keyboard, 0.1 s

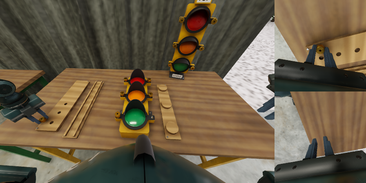R 462 284 184, 0 100 0, 6 0 100, 20. L -478 419 239, 1 100 0, 51 -1 86, 24. Base. Head 3 44. Camera 1307, 0 69 72, 100 0 0

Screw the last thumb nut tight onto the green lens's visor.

L> d11 r11 s1 q4 x23
